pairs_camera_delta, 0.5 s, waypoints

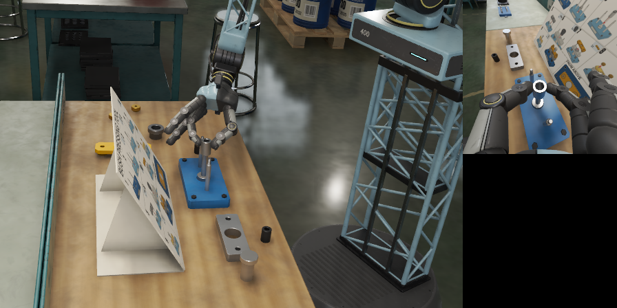R -65 -37 1670, -21 87 -45, -98 -18 11, 20, tips 0 -24 175, 30 99 175, 0 20 177, -30 100 175. Camera 928, 9 -87 -49

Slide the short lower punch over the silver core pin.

position x=-4 y=+40 z=+23 rotation rx=+0.0 ry=+0.0 rz=+0.0 grip=-15 thumb thumb_x=+0 thumb_y=+24 thumb_z=-10 index index_x=+0 index_y=+0 index_z=+0 middle middle_x=+0 middle_y=-35 middle_z=-17 ring ring_x=+0 ring_y=+0 ring_z=+0
